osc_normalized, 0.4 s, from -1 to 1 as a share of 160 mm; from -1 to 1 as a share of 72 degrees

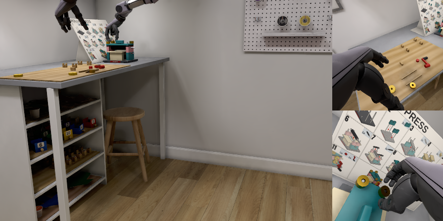R 387 -499 938, -1 -1 -100, 99 -14 -1, 38, tips 15 20 124, 23 74 125, 5 73 125, -11 40 66, -27 37 59. L 160 200 1010, -12 -41 -90, -98 22 3, 96, tips 15 10 124, 26 -104 125, 5 -104 126, -11 -40 66, -27 -38 59. Base. Camera -689 1386 998, 34 -91 -24, -94 -35 -1

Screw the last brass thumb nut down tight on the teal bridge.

[0.001, -0.003, -0.001, 0.006, 0.005, 0.523, 0.20, 0.000, 0.000, 0.000, 0.000, 0.000, 0.000, 0.000, 0.000, 0.000, 0.000, 0.000, 0.000, 0.000, 0.000, 0.000, 0.000, 0.000, 0.000, 0.000, 0.000, 0.000, -1.00, 0.000, 0.000, 0.000, 0.000, 0.000, 0.000, 0.000, 0.000, 0.000, 0.000, 0.000, 0.000, 0.000, 0.000, 0.000, 0.000, 0.000, 0.000]
